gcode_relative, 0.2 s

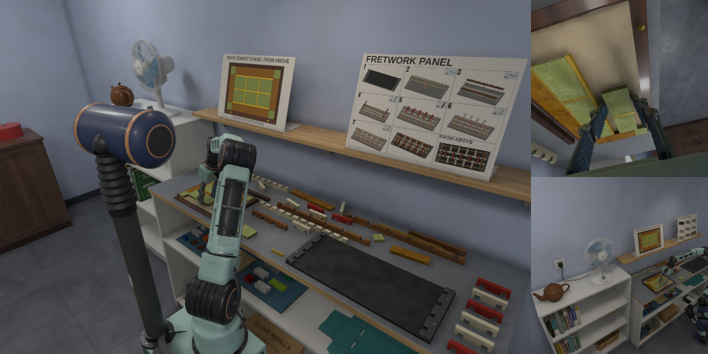R 388 520 26, 0 39 -92, -100 -2 -1, 56. Base. Camera -286 -521 694, 63 64 -43, 70 -72 -4

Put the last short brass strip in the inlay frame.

G91 G1 X-0.2 Y-0.1 Z12.6 A0.0 B0.0 C0.0 S64.2
